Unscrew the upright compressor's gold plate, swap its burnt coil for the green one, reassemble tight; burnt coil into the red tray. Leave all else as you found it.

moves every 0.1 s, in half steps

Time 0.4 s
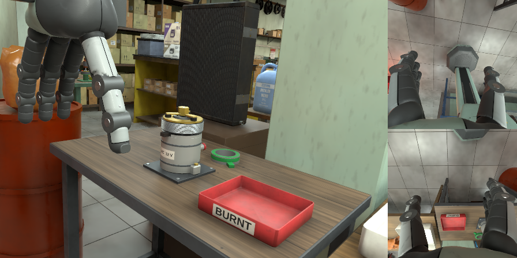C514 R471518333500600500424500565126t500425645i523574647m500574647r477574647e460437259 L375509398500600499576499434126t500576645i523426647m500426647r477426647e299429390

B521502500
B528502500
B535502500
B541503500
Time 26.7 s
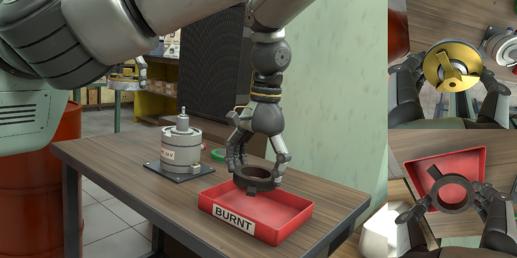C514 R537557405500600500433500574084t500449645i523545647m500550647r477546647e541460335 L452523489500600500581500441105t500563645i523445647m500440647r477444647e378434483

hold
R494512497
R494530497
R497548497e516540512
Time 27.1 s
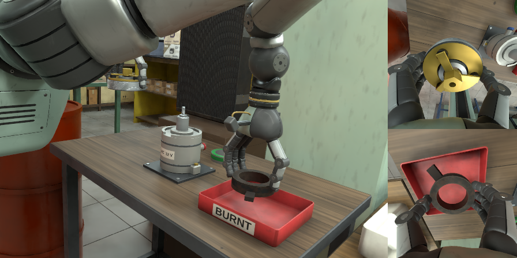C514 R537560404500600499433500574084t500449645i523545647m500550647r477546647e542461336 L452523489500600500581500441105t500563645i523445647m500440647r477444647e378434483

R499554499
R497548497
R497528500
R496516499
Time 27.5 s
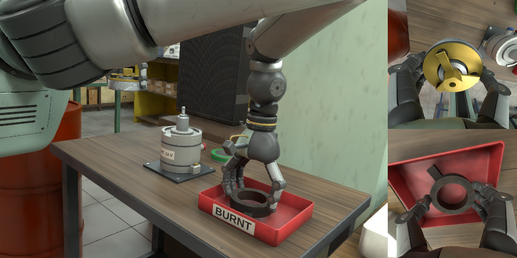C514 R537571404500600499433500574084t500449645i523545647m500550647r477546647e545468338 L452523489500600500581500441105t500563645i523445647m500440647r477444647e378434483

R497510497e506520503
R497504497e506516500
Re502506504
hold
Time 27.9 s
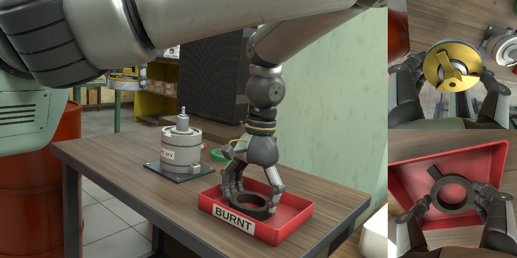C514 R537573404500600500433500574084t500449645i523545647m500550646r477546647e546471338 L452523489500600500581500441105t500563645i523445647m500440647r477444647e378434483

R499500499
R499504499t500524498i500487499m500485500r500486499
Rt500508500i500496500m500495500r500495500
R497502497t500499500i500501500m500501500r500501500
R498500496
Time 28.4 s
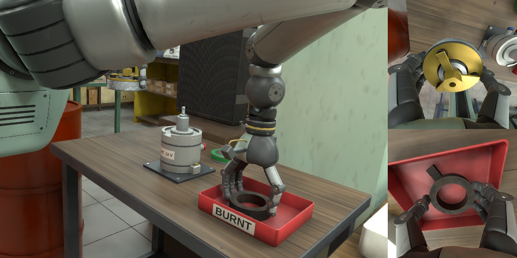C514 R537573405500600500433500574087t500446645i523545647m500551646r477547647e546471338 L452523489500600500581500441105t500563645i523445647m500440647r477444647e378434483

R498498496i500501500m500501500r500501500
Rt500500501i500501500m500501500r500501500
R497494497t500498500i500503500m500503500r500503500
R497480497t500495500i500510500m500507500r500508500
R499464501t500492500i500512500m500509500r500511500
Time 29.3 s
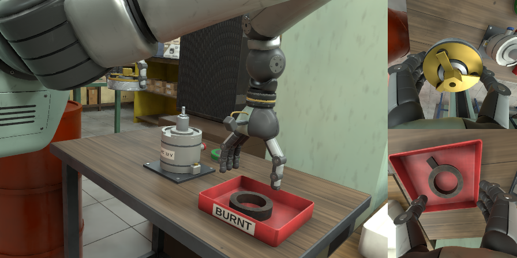C514 R536558412500600500430500571106t500439645i523560647m500562647r477560647e543463342 L452523489500600500581500441105t500563645i523445647m500440647r477444647e378434483

R487454591500484500500
R486458595500482500500
R486460595500482500500
R487460594503484500500
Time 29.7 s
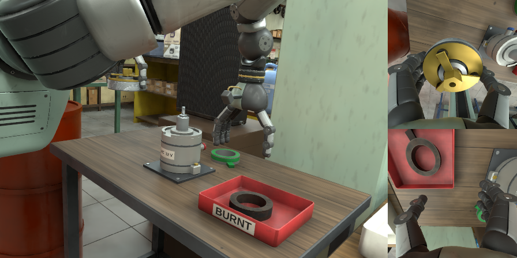C514 R534549433500600499421500561104t500438645i523560647m500560647r477560647e538457362 L452523489500600500581500441105t500563645i523445647m500440647r477444647e378434483

R489462593503484500500
R487462594500484500500e450480593
R487464594500484500500
R487470594501484499500
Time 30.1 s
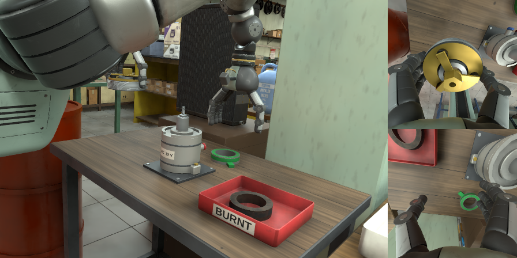C514 R532541455499600499414500551105t500438645i523560647m500560647r477560647e528452382 L452523489500600500581500441105t500563645i523445647m500440647r477444647e378434483

R489494590501482499500
R490518585501482501500
R488542581501482501500
R491558573501484499500
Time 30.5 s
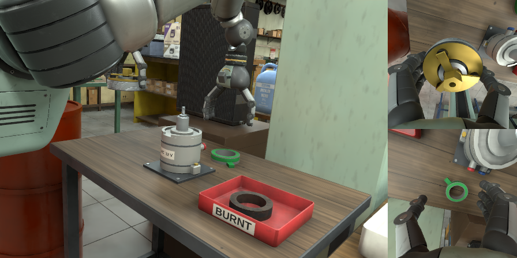C514 R530544474499600499408500539105t500438645i523560647m500560647r477560647e516458401 L452523489500600500581500441105t500563645i523445647m500440647r477444647e378434483

R494568554501490499500
R497568530503494500500
R498558511
R499536499
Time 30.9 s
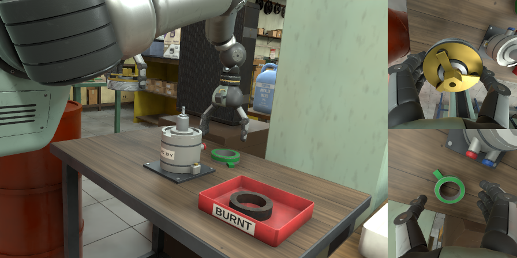C514 R529558483499600499406500533105t500438645i523560647m500560647r477560647e512469411 L452523489500600500581500441105t500563645i523445647m500440647r477444647e378434483

R500516494
hold
hold
hold
hold
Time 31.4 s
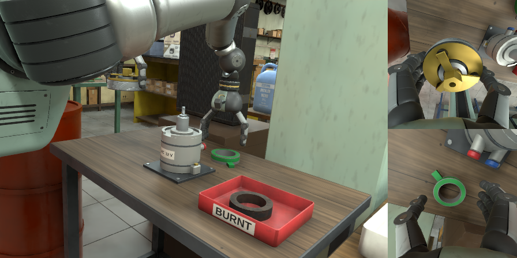C514 R529561483500600500406500533105t500438645i523560647m500560647r477560647e513470410 L452523489500600500581500441105t500563645i523445647m500440647r477444647e378434483

hold
hold
R503496494
hold
R500498494
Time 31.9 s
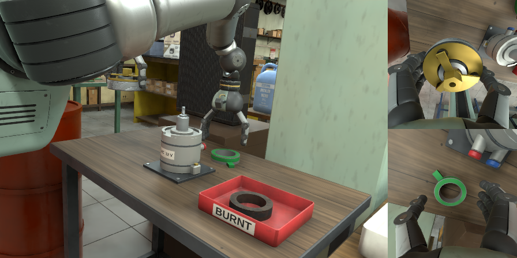C514 R530561483500600500406500533105t500438645i523560647m500560647r477560647e513470410 L452523489500600500581500441105t500563645i523445647m500440647r477444647e378434483

hold
hold
R506510503
R512524511
R513542512500498500500
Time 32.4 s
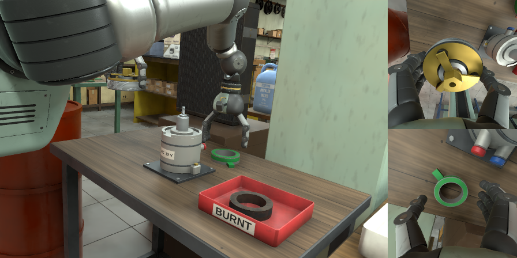C514 R531563484500600500406500533105t500438645i523560647m500560647r477560647e511473412 L452523489500600500581500441105t500563645i523445647m500440647r477444647e378434483

R510550509
R506546503
R501532499
R501514496
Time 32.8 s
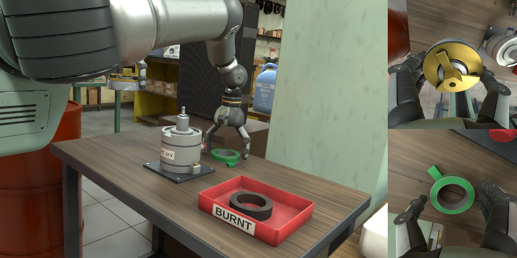C514 R533573486500600500405500532105t500438645i523560647m500560647r477560647e510481415 L452523489500600500581500441105t500563645i523445647m500440647r477444647e378434483

R500502494
hold
hold
R498498496
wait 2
Rt500504500i500497500m500496500r500497500
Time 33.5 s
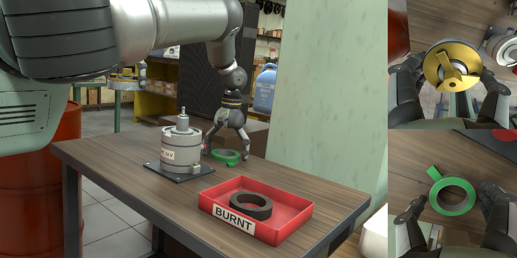C514 R533574486500600500405500532104t500438645i523560647m500560647r477560647e510481415 L452523489500600500581500441105t500563645i523445647m500440647r477444647e378434483

Rt500507500i500494500m500493500r500494500
Rt500510500i500491500m500490500r500490500
Rt500510500i500489500m500489500r500489500
Rt500508500i500489500m500490500r500489500
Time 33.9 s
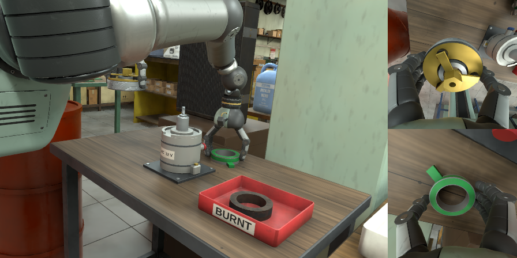C514 R533574486500600500405500532087t500447645i523550647m500552646r477549647e510481415 L452523489500600500581500441105t500563645i523445647m500440647r477444647e378434483

Rt500501500i500496500m500500501r500495500
Rt500494500i500496500r500501500
Rt500503501m500495501r500497500
Rt500519500i500490500m500487500r500489500
Rt500534497i500484499m500480499r500482499
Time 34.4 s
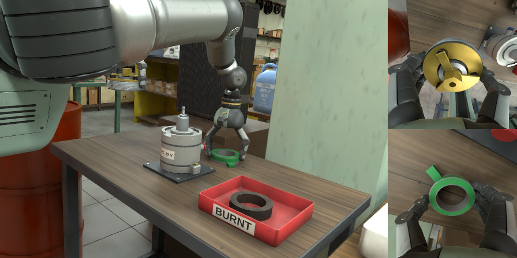C514 R532574486500600500405500532086t500447646i523545647m500551647r477547647e510481415 L452523489500600500581500441105t500563645i523445647m500440647r477444647e378434483

Rt500535495i500483498m500479498r500481498
Rt500538493i500480497m500475497r500478497
R501490496r500478497
R500474494t500537494m500476498
R498450496500502500500t500535494i500482498m500477498r500480498
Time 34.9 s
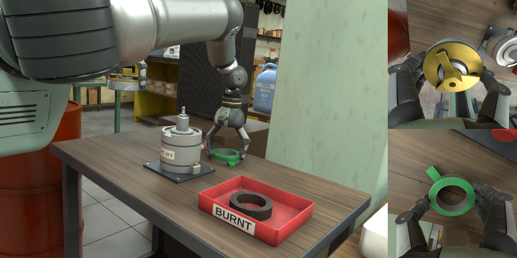C514 R533572486500600500405500532084t500448645i523543647m500550647r477545647e510480415 L452523490500600500581500441105t500563645i523445647m500440647r477444647e378434483

R498426496500508500500t500534495i500483498m500478498
R494406495501518499500t500533495r500481498
R491394492500532500500t500532496i500484498m500479498
R485396484500540500500t500531496r500482498
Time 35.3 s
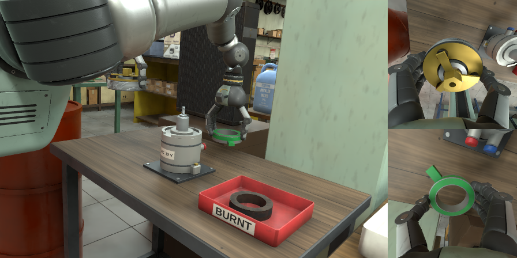C514 R532554486500600500411500545084t500448645i523543647m500550647r477545647e508470414 L452523489500600500581500441105t500563645i523445647m500440647r477444647e378434483

R471400476500542500500e492436479
R462406465499542499500t500530496i500485498m500480498e494422465
R453408457499542499500t500530497m500481499r500483499e495424461
R445420453500540500500i500486499e498430455
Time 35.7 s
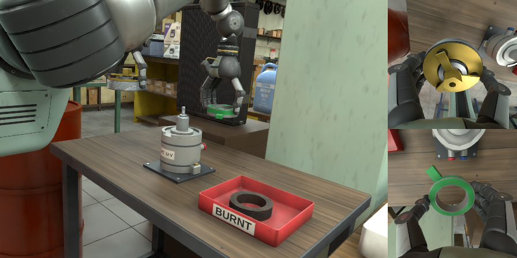C514 R524534480501600500430500571084t500448645i523543647m500549647r477545647e508454405 L452523489500600500581500441105t500563645i523445647m500440647r477444647e378434483

R437432448499542501500t500529497r500484499e498434449
R431450442499544501500e503446449
R424468438500544500500e512460448
R424492438500540500500e515474457
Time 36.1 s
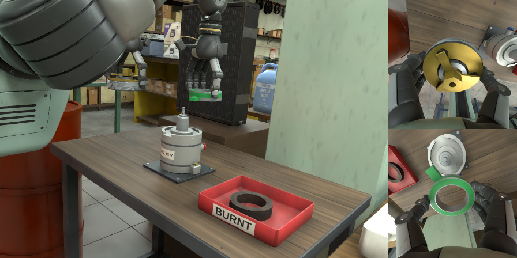C514 R509524469500600500456500590084t500448645i523543647m500549647r477545647e510441393 L452523489500600500581500441105t500563645i523445647m500440647r477444647e378434483

R428514442500538500500e518488468
R446538456499530501500e522508488
R474556479499514501500e523528507
R491558492e519532515
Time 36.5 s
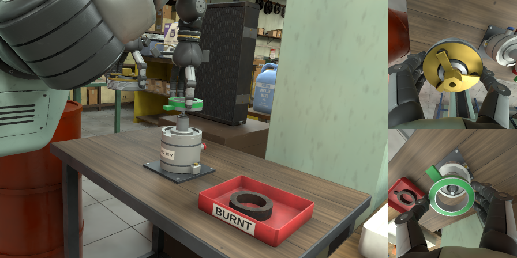C514 R497532460500600500476500597084t500448645i523543647m500549647r477545647e515442388 L452523489500600500581500441105t500563645i523445647m500440647r477444647e378434483

R498544496e513524512
R498522496e506514508
Re502506504
hold
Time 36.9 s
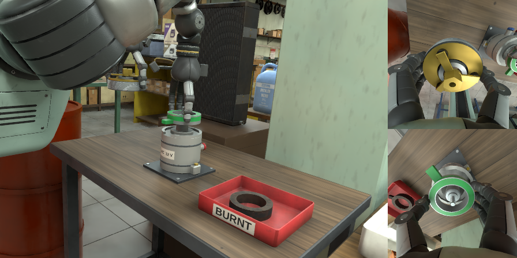C514 R497539460500600500476500597084t500448645i523543647m500549647r477545647e517446390 L452523489500600500581500441105t500563645i523445647m500440647r477444647e378434483

hold
hold
R500496497
hold
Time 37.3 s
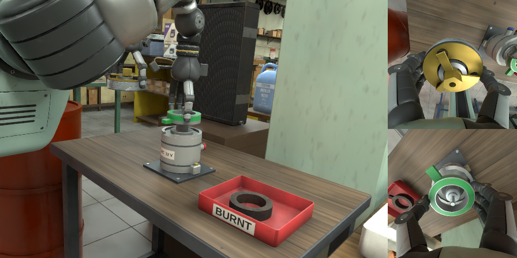C514 R497539460500600500476500597084t500448645i523543647m500549647r477545647e517446390 L452523489500600500581500441105t500563645i523445647m500440647r477444647e378434483

hold
hold
R497508497
R496522499
R497522497500502500500
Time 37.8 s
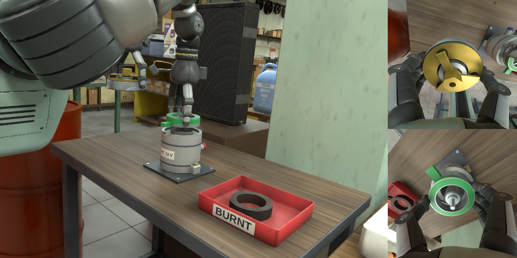C514 R497542460500600499476500597084t500448645i523543647m500549647r477545647e517447391 L452523489500600500581500441105t500563645i523445647m500440647r477444647e378434483

R497516497
R498512496
R498512496
R498512496
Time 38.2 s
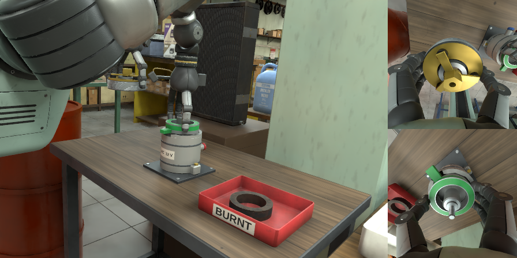C514 R496546460500600500477500597084t500448645i523543647m500549647r477545647e518450392 L452523489500600500581500441105t500563645i523445647m500440647r477444647e378434483

R498512496
hold
hold
R500502497
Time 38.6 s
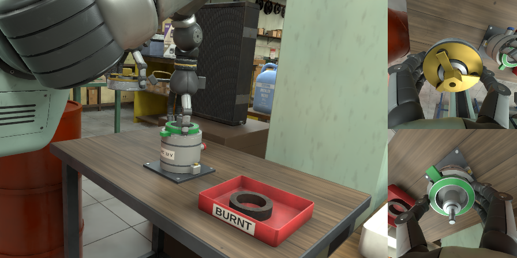C514 R496548460500600500477500597084t500448645i523543647m500549647r477545647e519451392 L452523489500600500581500441105t500563645i523445647m500440647r477444647e378434483

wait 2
R500504497t500515500i500493500m500491500r500492500
R500502497t500499500i500499500m500499500r500499500
R500500497i500501500m500501500r500501500
hold
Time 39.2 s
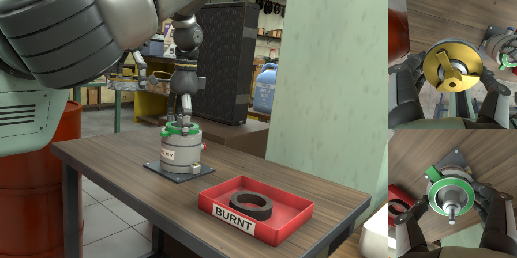C514 R496548460500600500477500597087t500445645i523544647m500550647r477546647e519451392 L452523489500600500581500441105t500563645i523445647m500440647r477444647e378434483

R498498496t500501500i500501500m500501500r500501500
R498494496t500500501i500501500m500501500r500502500
R500480497t500496500i500506500m500505500r500506500
R500464497t500493500i500514500m500509500r500511500e490480493
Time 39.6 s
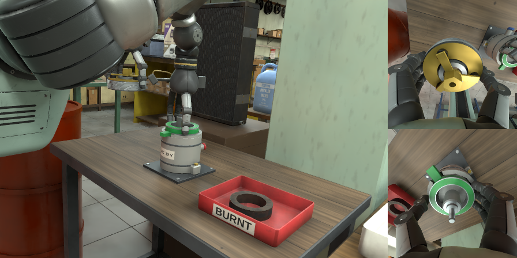C514 R496546460500600500477500597091t500444645i523546647m500552647r477549647e519450392 L452523489500600500581500441105t500563645i523445647m500440647r477444647e378434483

R498442496t500492500i500515500m500511500r500512500e485468487
R503424494t500495500i500510500m500507500r500508500e482462481 L501492496
R518418489t500498500m500502500e486462474 L511494488
R539426481m500499500e496468466 L523494481
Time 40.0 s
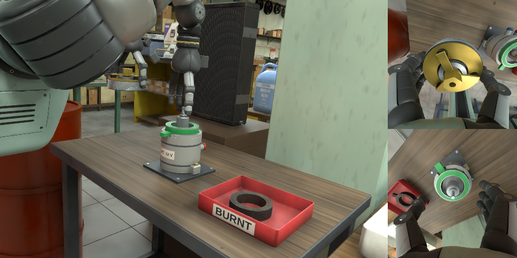C514 R498531459500600500477500597106t500438645i523560647m500562647r477560647e515442387 L453523489500600500581500441105t500563645i523445647m500440647r477444647e379434483

R565442470m500498500e507476460 L541494473
R583458462e514484455 L555496464
R594468459e518490457 L569496452
R593474458t500501500e517492461 L575496447
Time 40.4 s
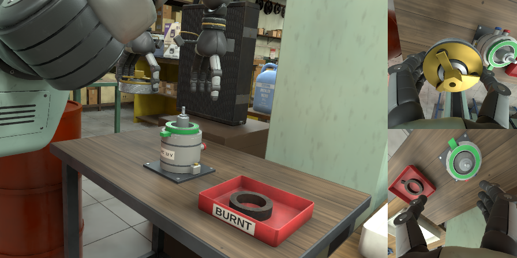C514 R514521452500600500477500597105t500438645i523560647m500560647r477560647e518437377 L464523481500600500581500441105t500563645i523445647m500440647r477444647e390433480

R592474459e514494464 L581496444
R589474459e509496470 L581498444
R580476462e506496478 L580498445
R569480469e504496487 L577496448
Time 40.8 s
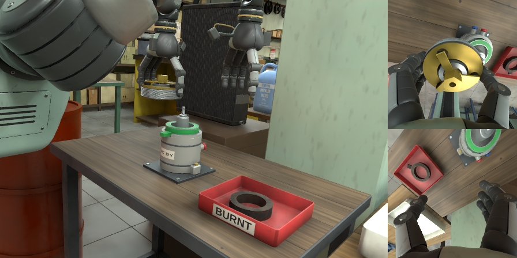C514 R534516444499600500477500597104t500439645i523560647m500560647r477560647e521436369 L482524469499600500581501441105t500563645i523445647m500440647r477444647e408434473

R551484476e500498494 L566496455
R530490484 L552496464
R511494494 L536494476
R500496497 L522494482
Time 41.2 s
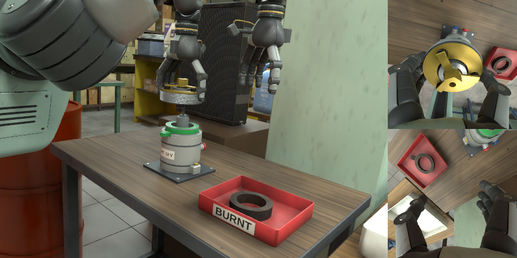C514 R543514440500600500477500597104t500439645i523560647m500560647r477560647e521435367 L495525461499600500581501441105t500563645i523445647m500440647r477444647e419436466

L508494491
hold
hold
hold
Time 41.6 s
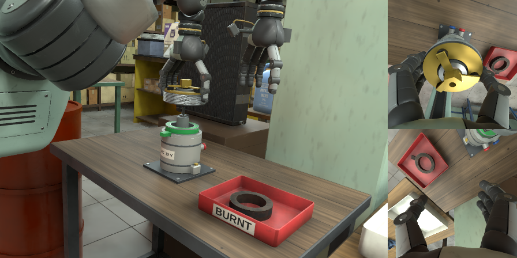C514 R543514440500600500477500597104t500439645i523560647m500560647r477560647e521435367 L497525460500600500581500441105t500563645i523445647m500440647r477444647e421437465

hold
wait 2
R493498502 L493494502
hold
hold
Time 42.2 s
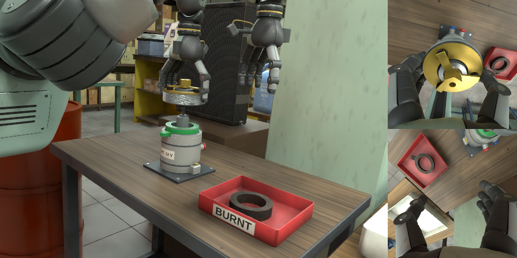C514 R542514440500600500477500597104t500439645i523560647m500560647r477560647e521435368 L496525460500600500581500441105t500563645i523445647m500440647r477444647e420437466

hold
hold
L499506499
L499522499
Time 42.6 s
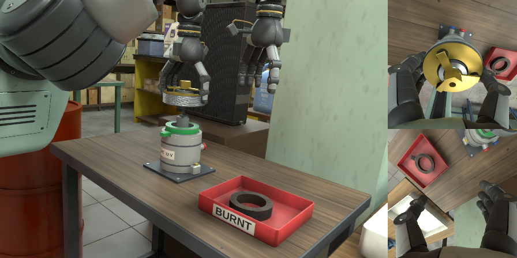C514 R542514440500600500477500597104t500439645i523560647m500560647r477560647e521435368 L496527460500600500581500441105t500563645i523445647m500440647r477444647e421437466

L497528497
L497524500
L497518500
R496498499 L496518499
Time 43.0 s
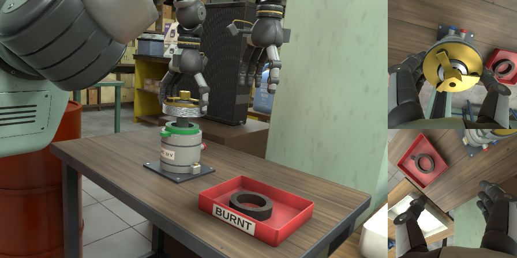C514 R542514440500600500477500597104t500439645i523560647m500560647r477560647e521435368 L497534461500600500581500441105t500563645i523445647m500440647r477444647e422441468

L496518496
L496516499
L497518500
L497522500
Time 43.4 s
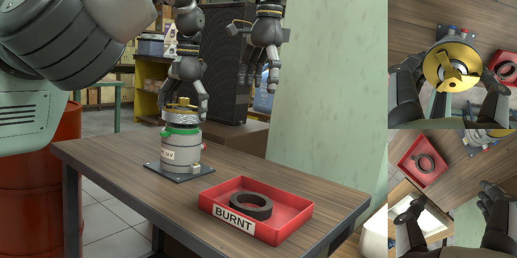C514 R542514440500600500477500597104t500439645i523560647m500560647r477560647e521435368 L496538460500600500581500441105t500563645i523445647m500440647r477444647e423443470

L499524499
L499528499
L496528499
L496524499
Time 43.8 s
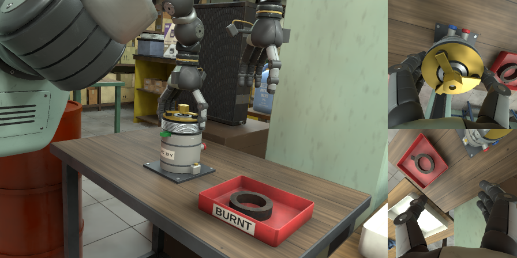C514 R542514440500600500477500597104t500439645i523560647m500560647r477560647e521435368 L496544460500600500581500441105t500563645i523445647m500440646r477444647e425446471

L497522500
L497526500
L497526500
hold
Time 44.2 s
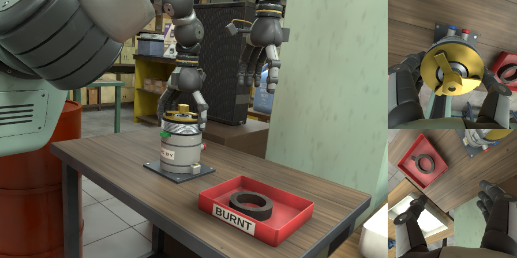C514 R542514440500600500477500597104t500439645i523560647m500560647r477560647e521436368 L496544460500600501581501441105t500562645i523445647m500439646r477443646e426447471

L497520500
L497512500
L497508500
L497504500499500499500
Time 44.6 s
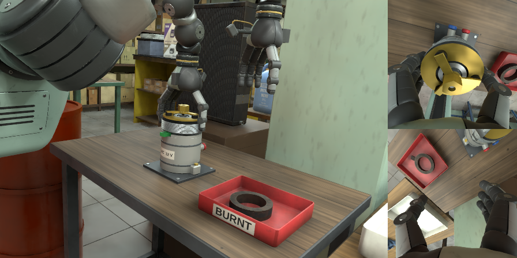C514 R542514440500600500477500597104t500439645i523560647m500560647r477560647e521436368 L496544460500600501581501441105t500562645i523445647m500440646r477443646e426447471

hold
L497504500
hold
hold
R497498500
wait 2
L497498500500500500500
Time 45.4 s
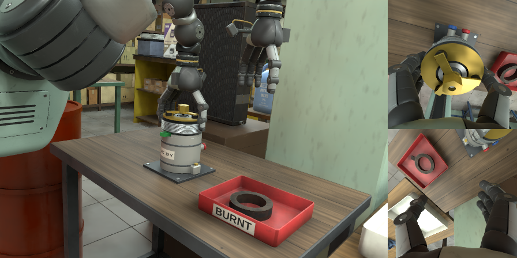C514 R542514440500600500477500597104t500439645i523560647m500560647r477560647e521435368 L496544460500600501581501441105t500562645i523445647m500440646r477443646e425446471

hold
hold
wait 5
Lt500473502i500514501m500517502r500515501
L497500500t500492502i500504501m500505501r500504501
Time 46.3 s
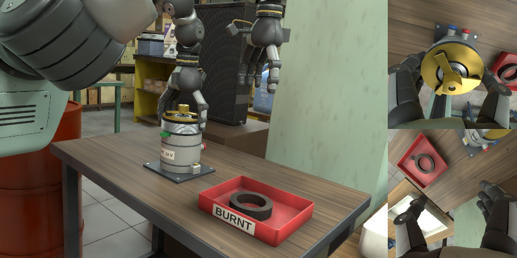C514 R542514440500600500477500597104t500439645i523560647m500560647r477560647e521435368 L496544460499600501581501441105t500563645i523445647m500439646r477443646e425446471

L496502499499500499500t500501500i500499500m500499500r500499500
hold
Li500499500m500499500r500499500
Lt500499500m500499500r500499500
Lt500502500i500497500m500497500r500497500
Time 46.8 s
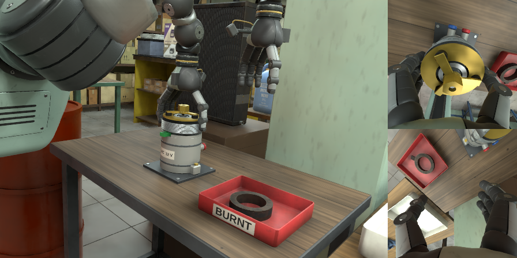C514 R542514440500600500477500597104t500439645i523560647m500560647r477560647e521435368 L496544460500600500581500441110t500565644i523442647m500437646r477441646e425446472

L497500500t500505500i500491500m500494500r500493500
Lt500506500i500490500m500494500r500492500
Lt500503500i500493499m500497500
Li500498499
Lt500499501m500502501
